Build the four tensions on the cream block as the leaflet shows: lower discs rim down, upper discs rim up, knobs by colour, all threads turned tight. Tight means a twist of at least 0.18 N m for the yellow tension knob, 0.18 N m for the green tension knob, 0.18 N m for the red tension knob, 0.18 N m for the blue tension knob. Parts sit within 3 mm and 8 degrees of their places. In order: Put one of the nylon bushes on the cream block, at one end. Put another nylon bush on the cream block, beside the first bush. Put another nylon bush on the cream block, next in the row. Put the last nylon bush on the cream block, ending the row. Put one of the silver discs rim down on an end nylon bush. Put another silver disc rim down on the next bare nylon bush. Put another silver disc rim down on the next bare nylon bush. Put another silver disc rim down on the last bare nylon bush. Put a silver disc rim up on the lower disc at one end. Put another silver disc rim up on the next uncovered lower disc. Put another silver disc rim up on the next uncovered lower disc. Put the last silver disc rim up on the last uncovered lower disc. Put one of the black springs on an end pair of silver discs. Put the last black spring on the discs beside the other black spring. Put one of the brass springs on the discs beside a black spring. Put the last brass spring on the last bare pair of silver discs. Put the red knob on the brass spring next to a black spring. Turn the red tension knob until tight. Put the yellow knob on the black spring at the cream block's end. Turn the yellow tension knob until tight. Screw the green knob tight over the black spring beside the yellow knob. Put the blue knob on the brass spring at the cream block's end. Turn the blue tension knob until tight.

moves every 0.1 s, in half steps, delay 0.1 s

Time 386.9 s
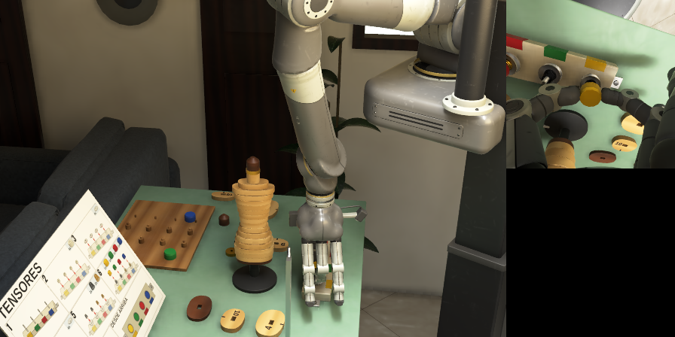C527 R535728580500600500505500400024t500475658i530607670m500522660r470609670e521566550

R500500500500498500500t500503499i500495503m500495498
R500500500500494500500t500501500i500501499m500498500
R502500501500482500500t500499500i500505497m500501500r500501499
R502500501500446500500t500498500m500502500r500502499
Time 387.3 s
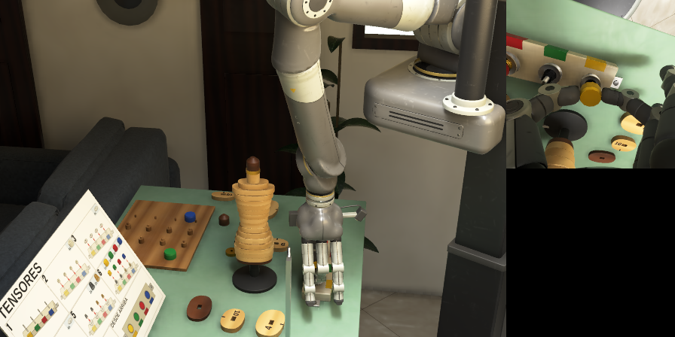C527 R534728580500600500507500400025t500475658i530601673m500523660r470607671e521566550

R500500500500412500500t500498500e542520436
R498500499499398502500
R500500500499402502500
R500500500502440501500t500499500
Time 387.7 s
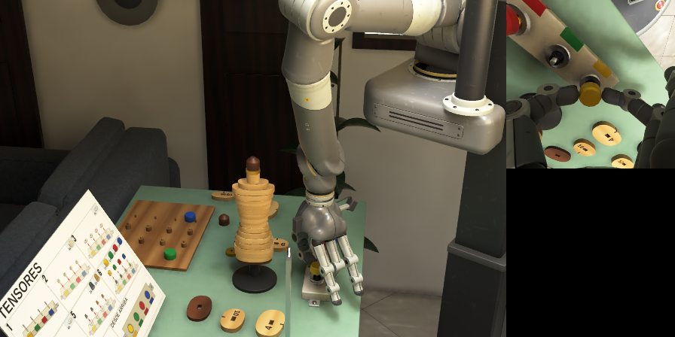C527 R535728580500600500561500421029t500473658i530606671m500525660r470608670e528570539

hold
hold
hold
R500500500500506500500t500502499i500519487m500498499r500516487
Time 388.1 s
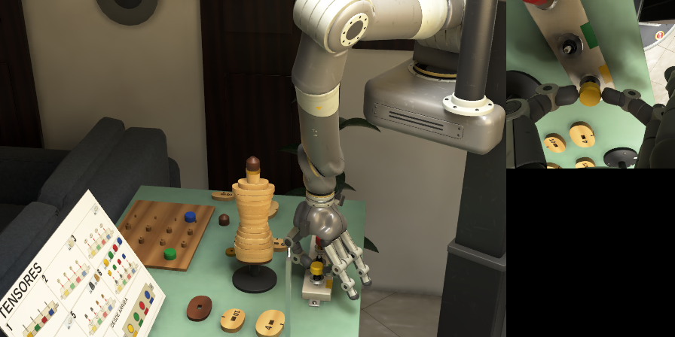C527 R534728580500600500580500440029t500472658i530606671m500525660r470609670e533572534

R500498500500518500500t500506498i500515490m500492497r500514489
R500498500499552502500t500510496i500505496m500486493r500507494
R502500501499588502500t500512495i500496503m500483491r500494504
R502500501498602499500t500510496i500493506m500485493
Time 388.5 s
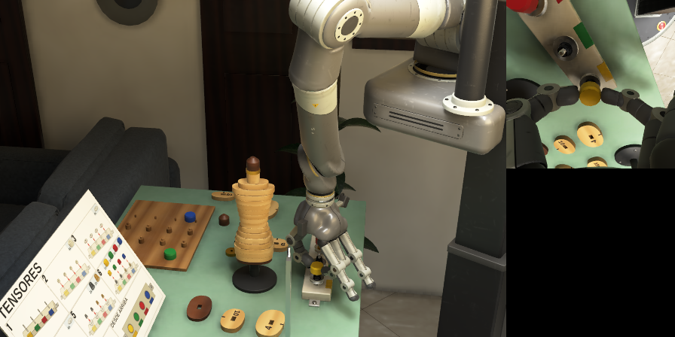C527 R534728580499600500566501425025t500474657i530619662m500522659r470621661e530570537

R500498500498598499500i500492505m500486494r500492506
R500498500500560500500t500508497m500487495r500492505
Rt500507497i500495503m500488495r500492505
R502498501498502499500t500506498m500490496r500492505
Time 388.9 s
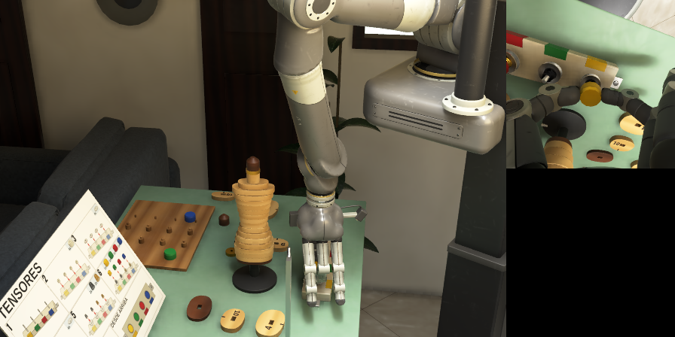C527 R534728580499600500507501400023t500475657i530607671m500522659r470611668e522566549

Rt500505498i500504497m500491496r500492505
Rt500504498m500492497r500492505
R502500501500498500500t500503499i500505497m500494498r500495503
R500500500500494500500t500501499i500502499m500498499r500501499
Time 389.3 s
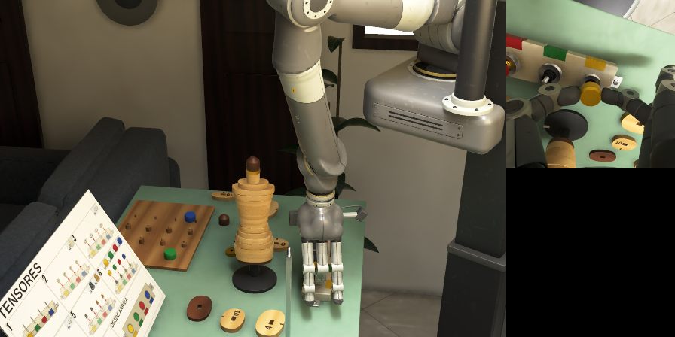C527 R534728580499600500506500400024t500475657i530602674m500523660r470601674e521566550

R500500500500482500500t500499500i500501500m500501500r500505497
R500500500500448500500t500498500m500502500e526512458
R500500500500412500500t500498500
R500500500502396501500i500499501
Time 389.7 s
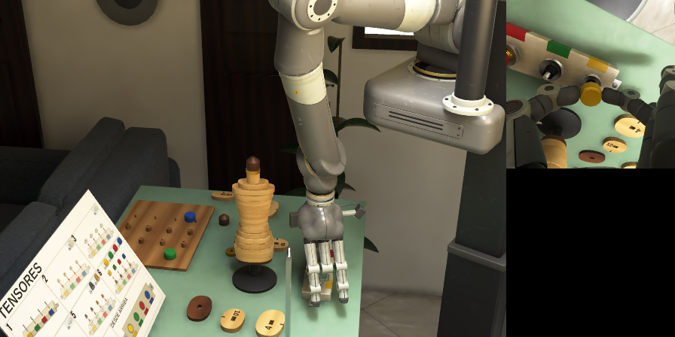C527 R534728580500600500525500403027t500474657i530603674m500524660r470603672e524567546

R500500500502402501500i500503498r500505497
R500500500500442500500
R500500500500482500500i500504498
Ri500503498r500501499
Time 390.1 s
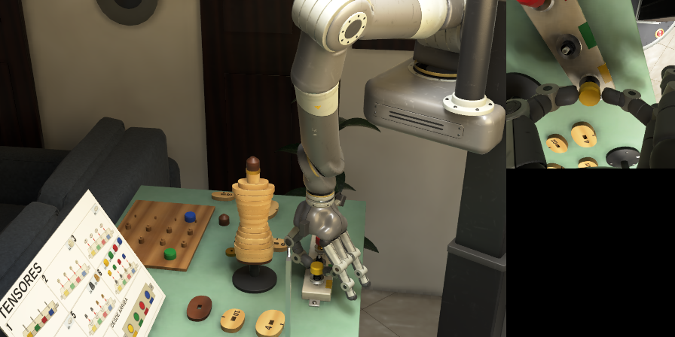C527 R535728580500600500579500439029t500472657i530604673m500525660r470607670e532571534

hold
Rt500504501i500519485m500497500r500517488
R502500501499506502500t500503499i500517487m500495498r500515489
R500500500499518502500t500507497i500508494m500489495r500507495
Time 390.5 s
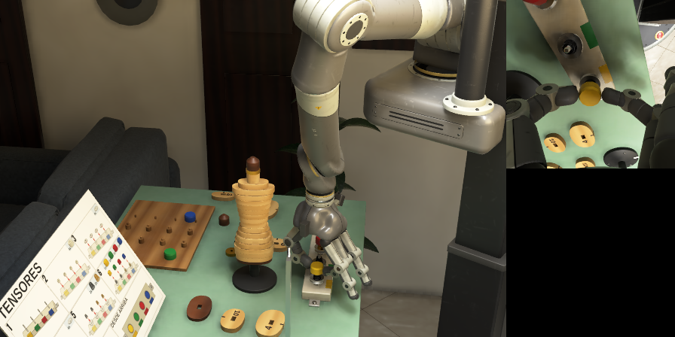C527 R534728580500600500580500440029t500472657i530609669m500524660r470611668e532572534

R501500498500552500500t500510495i500494504m500484492r500496503
R500500500500588500500t500509496i500492506m500486493r500493505
R500500500498604499500t500509496i500492506m500487494r500495503
R500498500498598499500t500508497i500492505m500489495r500497502
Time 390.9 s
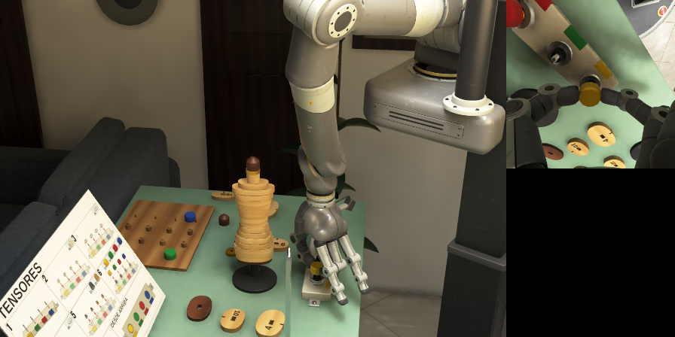C527 R534728580499600500551501414023t500474657i530615665m500521659r470613667e527569540

R502498501500560500500t500507498i500492505m500490496
Rt500506498i500492505m500491496r500502499
Rt500505498i500492505m500492497
Rt500504498i500492505m500494497
